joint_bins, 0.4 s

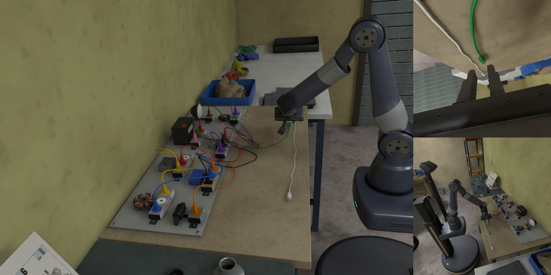R joints 11 25 106 -62 57 -61, 413 -238 50, 0 -76 -65, 100 0 1, 21. Torso joints 392. Base. Camera 372 1089 684, 26 -85 -46, -96 -24 -11

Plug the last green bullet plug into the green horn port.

138 134 127 119 120 130 49 128 128 128 128
